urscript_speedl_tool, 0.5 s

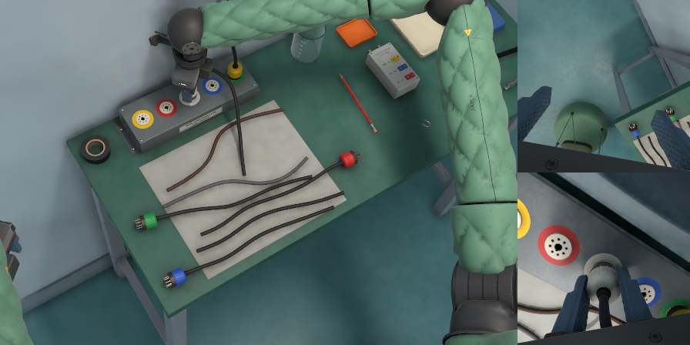R -34 1346 860, 0 100 0, 21 0 98, 30. L -304 1106 342, 0 100 0, 22 0 98, 110. Camera 1424, 8 89 44, 100 -9 0

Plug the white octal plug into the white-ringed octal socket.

speedl(in_tool([-0.001, 0.000, 0.028, 0.00, 0.00, 0.00]), a=5) # right
rq_move(255) # right
speedl(in_tool([-0.001, -0.001, -0.001, 0.00, 0.00, 0.00]), a=5) # left
rq_move(0) # left
